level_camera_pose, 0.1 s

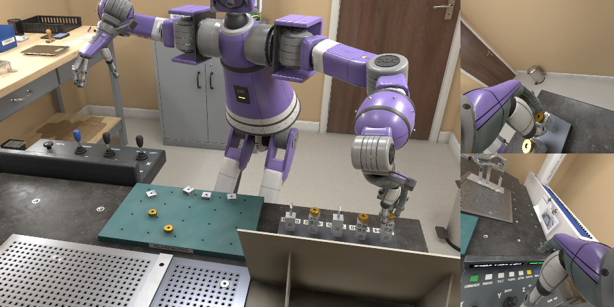R -409 422 1243, 0 100 0, -73 0 -68, 96, tips 15 -12 123, 21 106 124, 4 106 125, -13 107 122. L 356 593 777, 0 100 0, -71 0 -70, 27, tips 15 -26 125, 24 -68 126, 6 -68 126, -10 -40 66. Camera 695, -1 48 87, 100 1 0
R398606561500600500427500432096t500500500i500500500m500500500r500500500 L589648444500600500429500430027t500500500i500500500m500500500r500500500

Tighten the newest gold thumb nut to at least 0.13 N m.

L589648444500600500428500430018t500495500i500506500m500505500r500500499
